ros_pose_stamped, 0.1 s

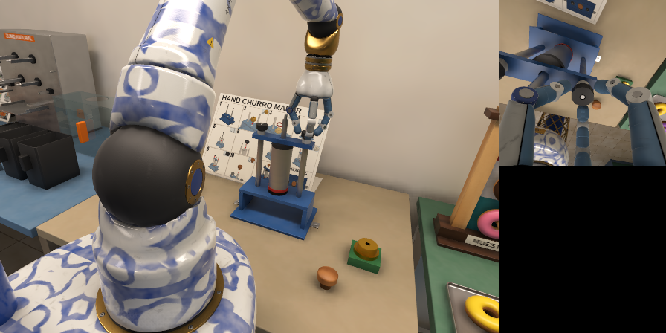R 556 -64 271, -1 0 -100, -24 -97 0, 37, tips 0 -27 147, 23 13 146, -23 13 146. Base. Camera -162 -204 511, 83 34 -44, 40 -91 5
pose: {position: {x: 0.5562, y: -0.0637, z: 0.2709}, orientation: {x: -0.993, y: 0.121, z: 0.004, w: 0.002}}
gripper: {position: 0.0369}
thumb: {thumb_x: 0.0000, thumb_y: -0.0266, thumb_z: 0.1468}
index: {index_x: 0.0226, index_y: 0.0133, index_z: 0.1461}
middle: {middle_x: -0.0229, middle_y: 0.0133, middle_z: 0.1461}
base: {forward: 0.0000, left: 0.0000, turn_left: 0.000}

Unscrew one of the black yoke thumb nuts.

pose: {position: {x: 0.5551, y: -0.0638, z: 0.2716}, orientation: {x: -0.928, y: 0.374, z: 0.002, w: 0.001}}
gripper: {position: 0.0371}
thumb: {thumb_x: 0.0000, thumb_y: -0.0264, thumb_z: 0.1468}
index: {index_x: 0.0227, index_y: 0.0134, index_z: 0.1461}
middle: {middle_x: -0.0226, middle_y: 0.0127, middle_z: 0.1461}
base: {forward: 0.0001, left: 0.0000, turn_left: 0.000}
